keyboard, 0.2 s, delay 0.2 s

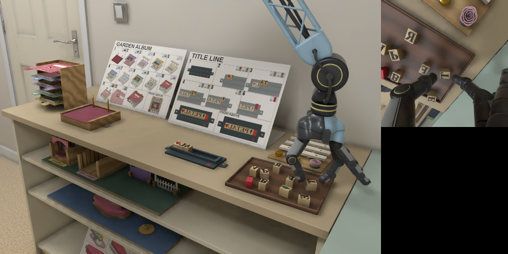R 331 454 817, 0 100 0, 100 0 -9, 33, tips 0 -29 176, 30 125 157, 0 27 178, -30 123 159. Camera 1302, 1 37 93, 100 -2 0

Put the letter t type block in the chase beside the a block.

> f2
